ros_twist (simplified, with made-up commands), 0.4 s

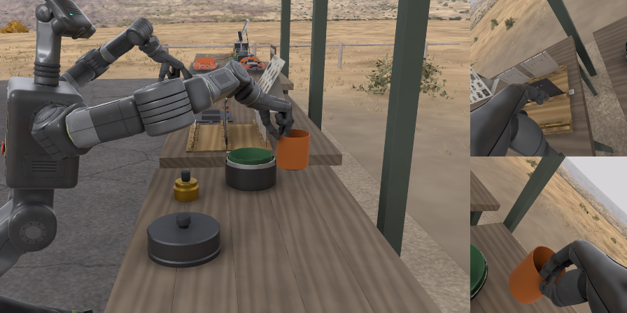R 611 -277 191, 26 0 -97, 97 0 26, 0, tips 15 39 124, 24 54 125, 7 53 126, -10 41 57, -21 40 52. L 477 218 254, 0 0 -100, -100 0 0, 96, tips 15 12 123, 23 -106 124, 6 -106 125, -10 -40 66, -21 -39 60. Camera -15 -1311 511, 41 86 -30, 90 -43 -1

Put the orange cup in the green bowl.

right_twist: {linear: {x: -0.072, y: 0.208, z: 0.080}, angular: {x: 0.00, y: 0.00, z: 0.00}}
right_gripper: {position: 0.001}
right_thumb: {thumb_x: 0.000, thumb_y: 0.000, thumb_z: 0.000}
right_index: {index_x: 0.000, index_y: 0.000, index_z: 0.000}
right_middle: {middle_x: 0.000, middle_y: 0.000, middle_z: 0.000}
right_ring: {ring_x: -0.002, ring_y: 0.005, ring_z: -0.004}
right_little: {little_x: -0.001, little_y: 0.003, little_z: -0.003}
left_twist: {linear: {x: 0.000, y: 0.000, z: 0.000}, angular: {x: 0.00, y: 0.00, z: 0.00}}
left_gripper: {position: 0.096}
left_thumb: {thumb_x: 0.000, thumb_y: 0.000, thumb_z: 0.000}
left_index: {index_x: 0.000, index_y: 0.000, index_z: 0.000}
left_middle: {middle_x: 0.000, middle_y: 0.000, middle_z: 0.000}
left_ring: {ring_x: 0.000, ring_y: 0.000, ring_z: 0.000}
left_little: {little_x: 0.000, little_y: 0.000, little_z: 0.000}
